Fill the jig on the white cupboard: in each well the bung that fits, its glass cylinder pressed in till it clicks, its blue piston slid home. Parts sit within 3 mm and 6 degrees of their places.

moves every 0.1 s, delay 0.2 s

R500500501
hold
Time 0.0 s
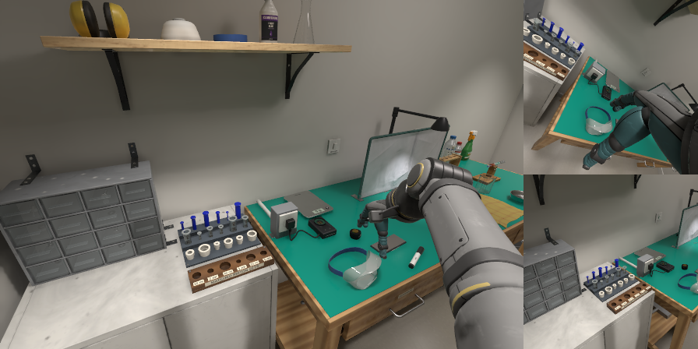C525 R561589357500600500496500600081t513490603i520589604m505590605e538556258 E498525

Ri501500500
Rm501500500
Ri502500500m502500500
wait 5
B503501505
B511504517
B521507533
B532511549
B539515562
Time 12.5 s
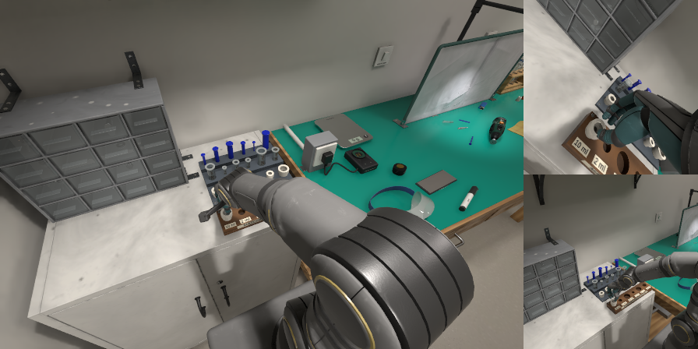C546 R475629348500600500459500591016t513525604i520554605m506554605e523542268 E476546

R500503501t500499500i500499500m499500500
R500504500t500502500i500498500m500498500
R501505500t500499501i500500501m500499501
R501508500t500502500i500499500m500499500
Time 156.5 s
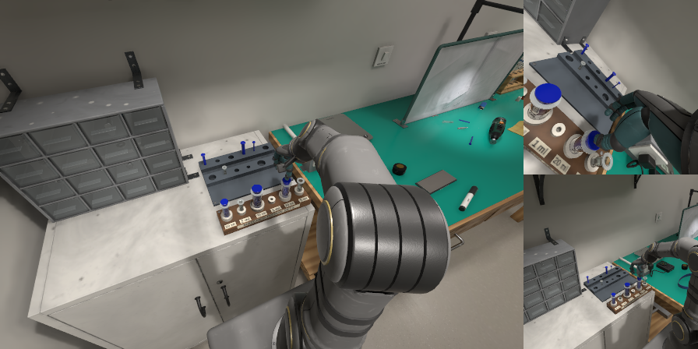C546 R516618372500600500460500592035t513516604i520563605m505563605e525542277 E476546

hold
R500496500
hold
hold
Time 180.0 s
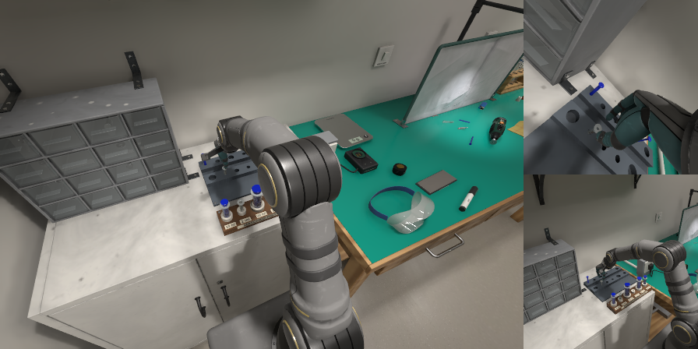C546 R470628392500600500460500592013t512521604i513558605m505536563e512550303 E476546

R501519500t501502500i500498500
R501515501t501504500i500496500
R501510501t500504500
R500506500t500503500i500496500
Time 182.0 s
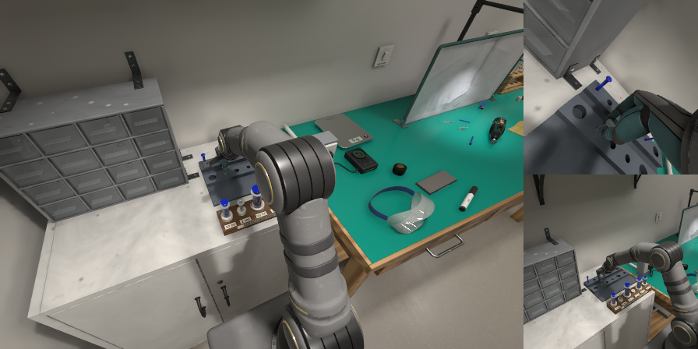C546 R469634392500600500460500592000t513530604i514547606m505536558e511552305 E476546

R501462500
R507453495
R518452486
R532461476501500500500
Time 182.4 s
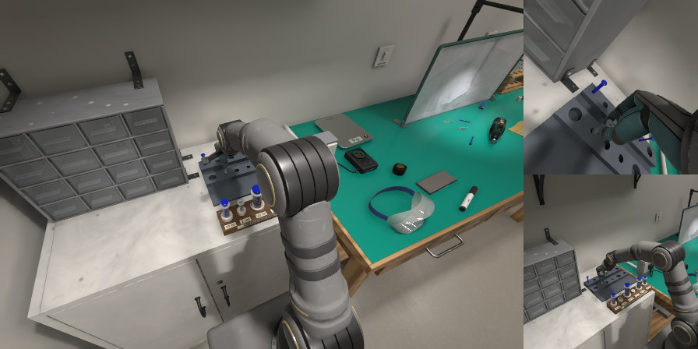C546 R470630392500600501460500592000t513529604i513547606m505536557e511550303 E476546

R543472467
R549484462501500499500
R552494459
R553503458
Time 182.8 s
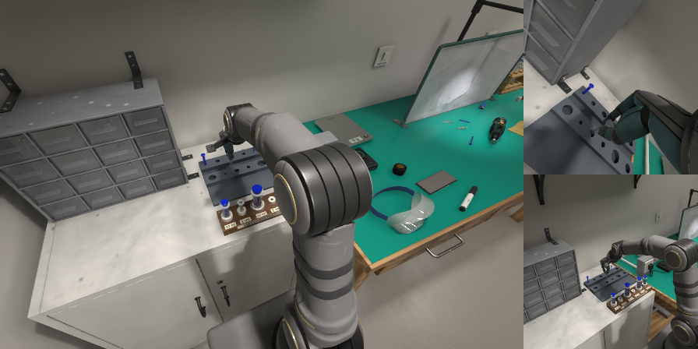C546 R478615385501600502460498592000t513529604i514546606m505536557e517545292 E476546

R553510459500500499500
R550518462t501505499i501495498m500501499
R543525468500500499500i501494498
R532528476500500499500i501495498
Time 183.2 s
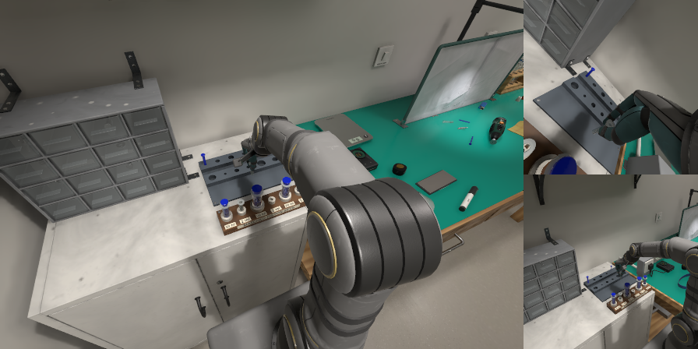C546 R492614374501600503460498592000t513529604i514546606m505536557e524542276 E476546

R519526486
R510519493500500499500
hold
hold
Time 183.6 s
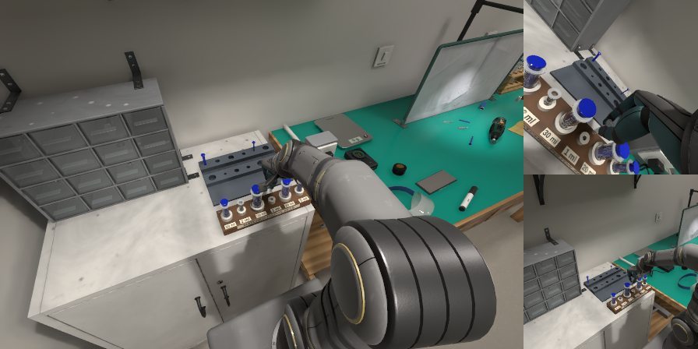C546 R506621363502600504460497592000t513529604i514546605m505537556e527542268 E476546

hold
hold
R500500501
hold
R499501502
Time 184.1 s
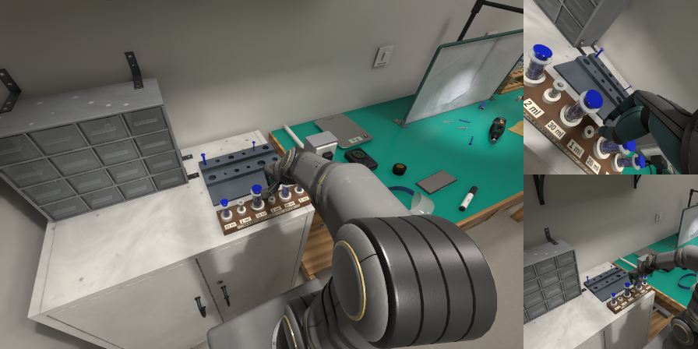C546 R508625362503600504460497592000t513529604i514546605m505537556e527542269 E476546

hold
hold
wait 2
R500503501500500503500
R500506502500500506500
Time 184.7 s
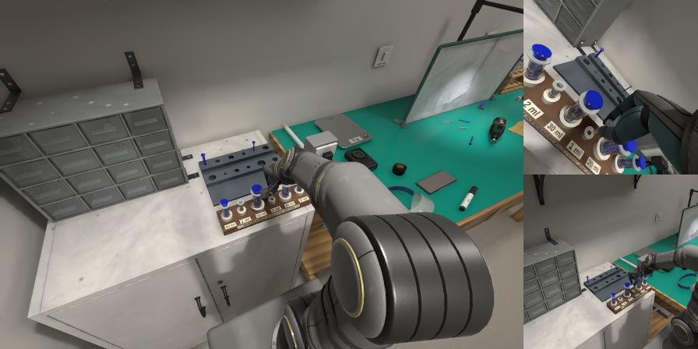C546 R507625362503600504460497592000t513529604i514546605m505537556e527542269 E476546

R500509502
R501509502
R500509501
R500508501
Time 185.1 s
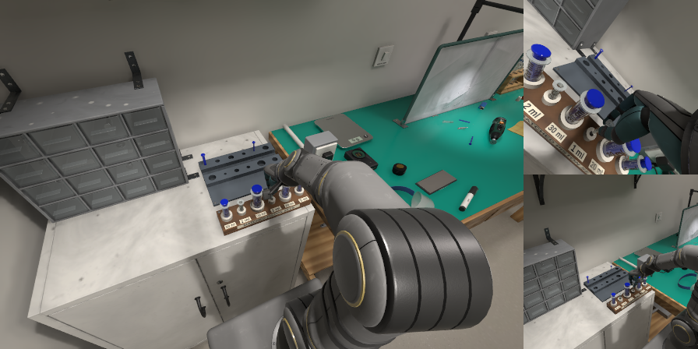C546 R507627363498600504460495592000t513529604i514546605m505537556e527542270 E476546

hold
hold
hold
hold
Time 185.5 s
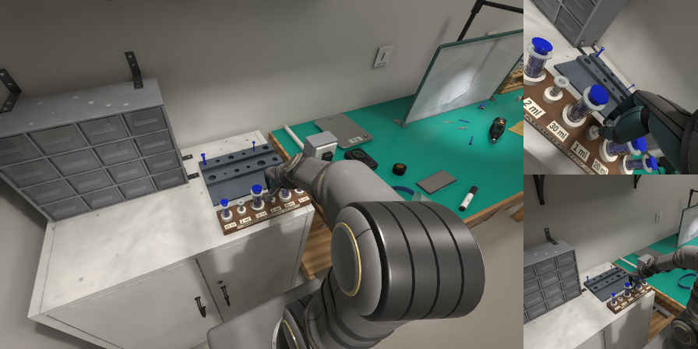C546 R507629363498600504460495592000t513529604i514546605m505537556e527542272 E476546

R500502500
R500505500501500500500
R500506500502500499500
R500506500i500497499
R500504501502500499500t500501500i500499500
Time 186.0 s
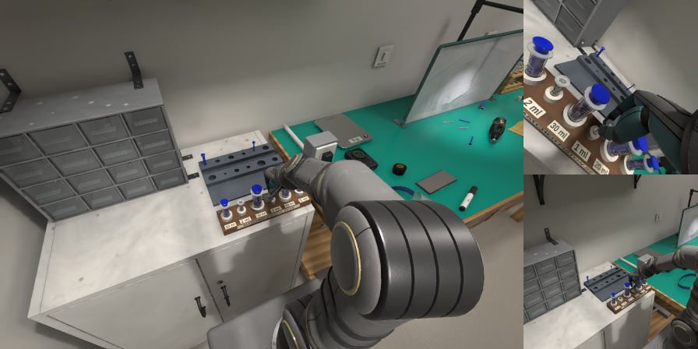C546 R507630363498600504460495592000t513529604i514546605m505537556e527542272 E476546

R500503501501500500500t500499500i500501500
R500502501t500499500i500501500
Rt500498500i500502500
Rt500497500i500503500
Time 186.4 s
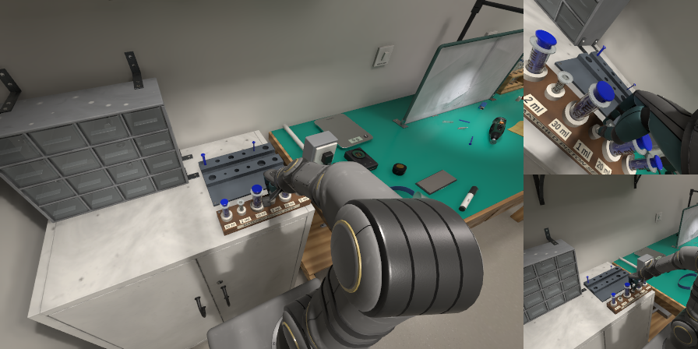C546 R507632363499600507460493591001t513529605i514546605m505537556e528542273 E476546

Rt500494500i499507500m500500501
R500499500t500492500i499510500m500499503
R501497499t500494500i499509500m500499504
R501491499t500497500m500499503
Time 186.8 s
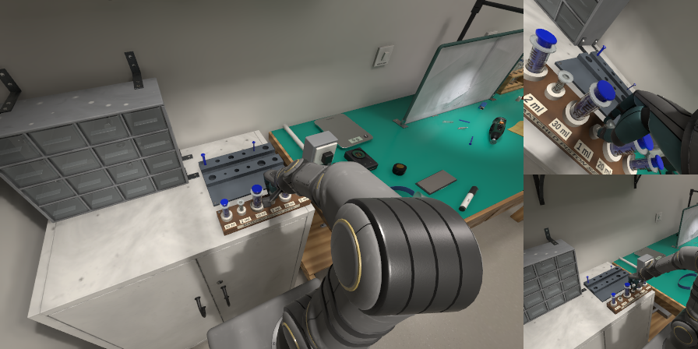C546 R507632363498600507460493592004t513526604i514549605m505537556e528542273 E476546

R501485500m500500502
R500482501m500500502
R500483501t500505500i500497500
R500486502497500499500t500506500i500495500
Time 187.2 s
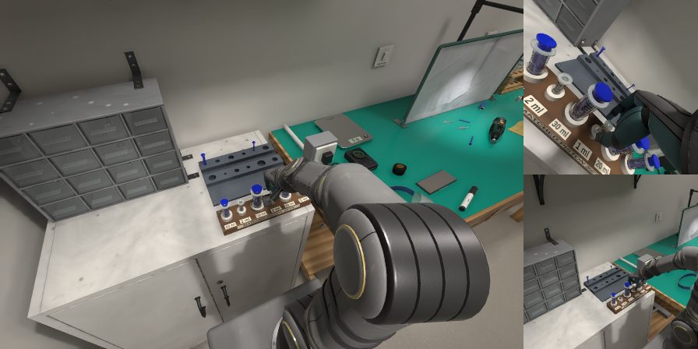C546 R507630362498600507460493591015t513520604i513559605m505536561e528542271 E476546

R501490502494500498500i500495500
R501495502493500498500t500504500i500495500
Rt500504500i501495500
Rt500504500i501495500
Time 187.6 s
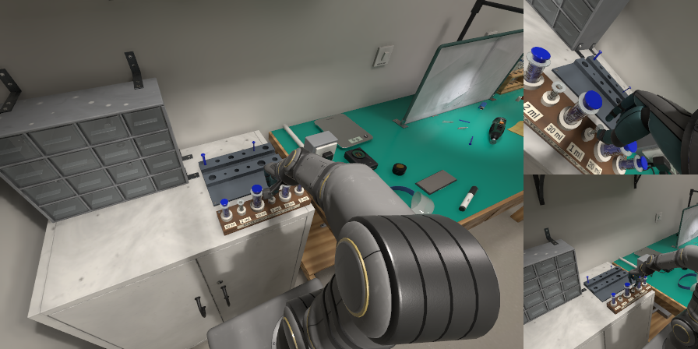C546 R507625362499600504460496592008t513525605i513555605m505536562e527542269 E476546

R500501501t500504500i501495500
R500503501t500503499i500497499
R500505501t500505498i500494498m500500498
R501508500t500501500i500499500m500501500
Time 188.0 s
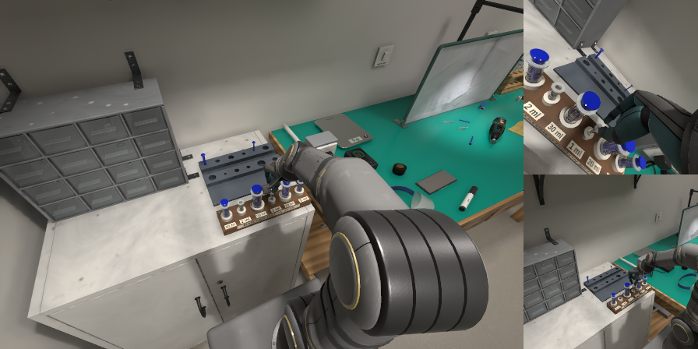C546 R507624362500600500460500592001t513529605i514549606m505536562e527542270 E476546

R501511499t500503499i500497499m500500499
R501513499i500497499m500500498
R501514500t500503499m500500497
R501514499
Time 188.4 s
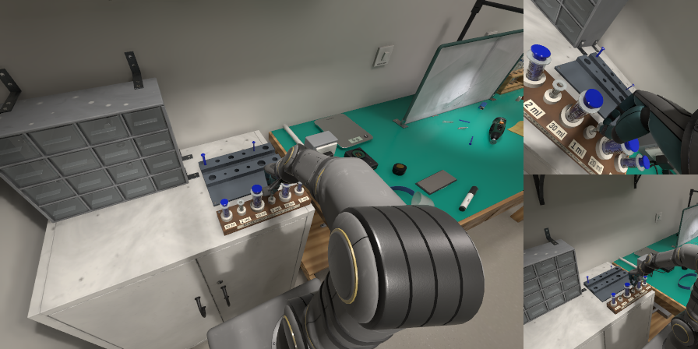C546 R508627362500600500460500592000t513532604i514545605m505537561e527542271 E476546

R500512499m500500497
R500507500
R500500500i500499500
R500494501t500501500i500500501m500500501
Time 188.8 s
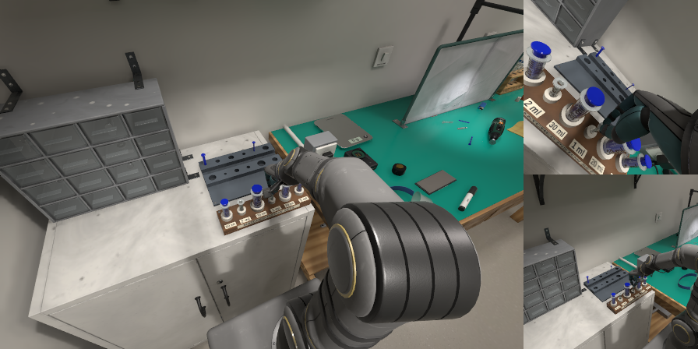C546 R508632365500600501461499592000t513533603i514544604m506537558e526547275 E476546

R500488500t500499501i500503501m500500502
R500488501t499496501i499505501
Rt500497501m500500505
R500497501m500500502
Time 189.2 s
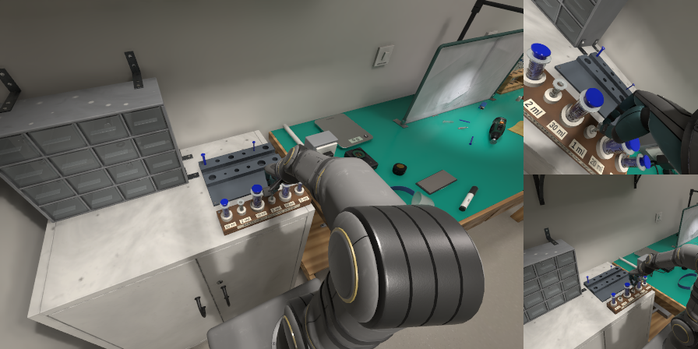C546 R508626362500600500460500592000t513533604i514545605m506537558e527542271 E476546

Rm500500502
Rm500500501
hold
R498496502t500494500i500505500
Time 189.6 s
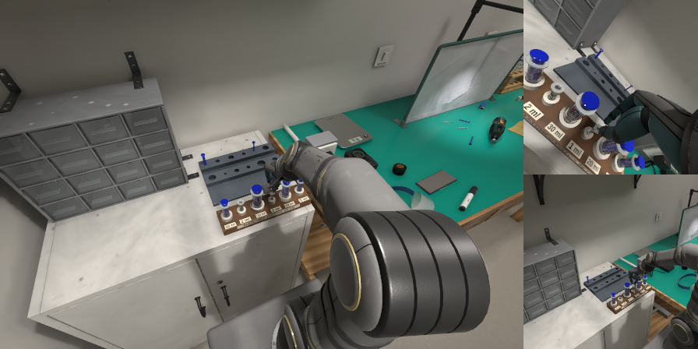C546 R508624362500600500460500592001t513530604i513549605m506537561e527542270 E476546

R495489504t500491500i500508500
R484482512
R470478522
R456480532
R447486539
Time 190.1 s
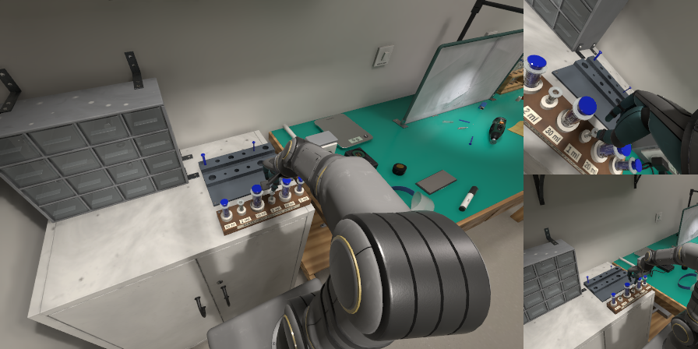C546 R507622363500600500460500592009t513524605i513555605m506536562e526542270 E476546

R444492541
R442497542
R442501542
R442504542
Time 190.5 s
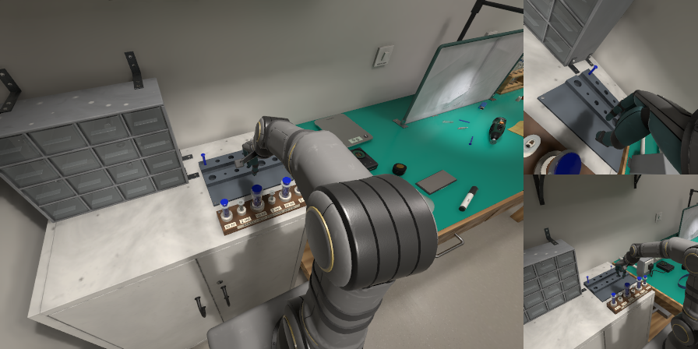C546 R491615375501600500460501592013t513521604i513557605m506536562e522542281 E476546

R442507542
R443509542
R445512540
R449515537
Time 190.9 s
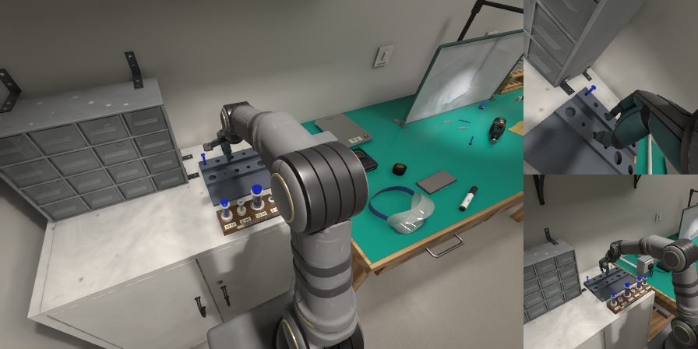C546 R474616387501600499460501592013t513521604i513557605m506536562e514547297 E476546

R459517530
R472516521
R485513513
hold
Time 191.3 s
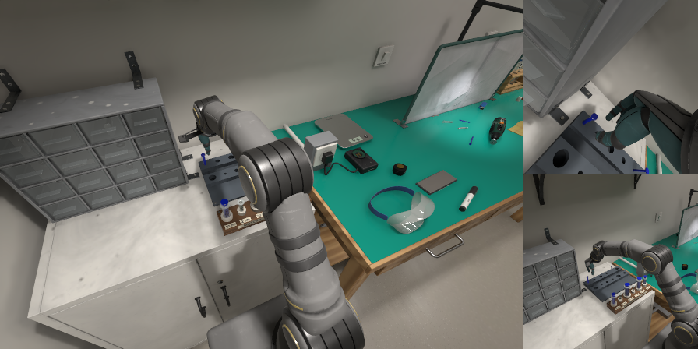C546 R454620400500600499460501592013t513521604i513557605m506536562e504557310 E476546

R498503502
hold
hold
hold
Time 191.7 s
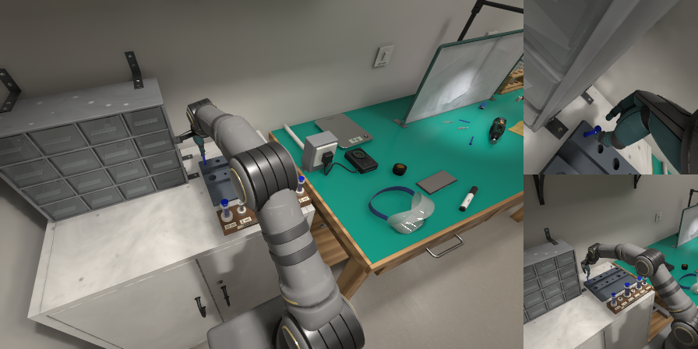C546 R450624404500600500460500592013t513521604i513557605m506536562e501562314 E476546

hold
hold
R501499500
R502499500
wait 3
R501506500
R501513499
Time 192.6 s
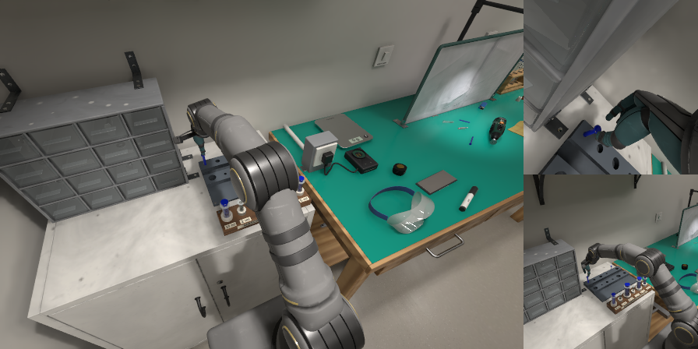C546 R450624403500600500460500592013t513521604i513557605m506536562e501561313 E476546

R502518499
R501519500t500504500i499497500
R501515500t500506500i500495500
R501511501i500494500
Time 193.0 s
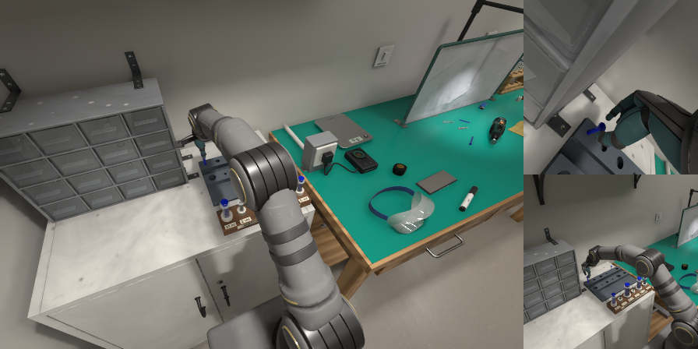C546 R451628403500600500460500592013t513521605i513557605m506536562e501562314 E476546

Rt500505500i501494500
Rt500504500i501494500
R500500500t500504500i501494500
Rt500505500i500494500
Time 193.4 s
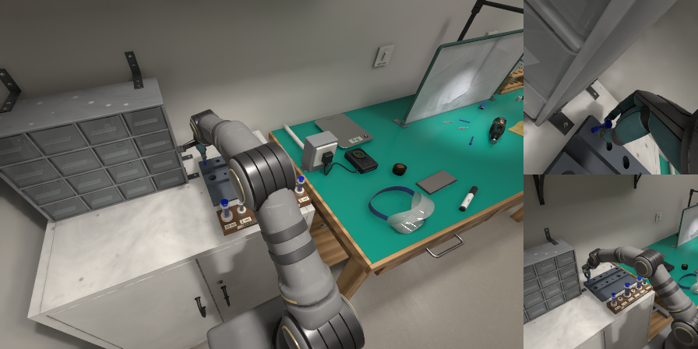C546 R451631403500600500460500592003t513527605i513550606m506536562e500563314 E476546

Rt500502499i500497499
R501499500t501506498i501493497m500500499
R501497500t501509497i502490496m500500497
R501495500i501493497
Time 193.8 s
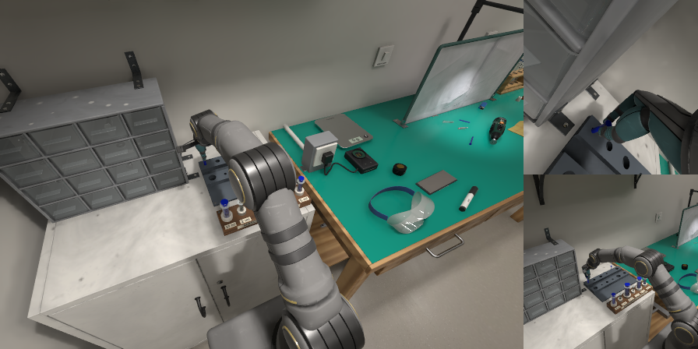C546 R451631403500600500460500592001t512528605i513547606m506536562e500563314 E476546

Rt501510497i501495497m500500497
Rm500500497
Rt501511497
Rt500508497i501493497m500500497
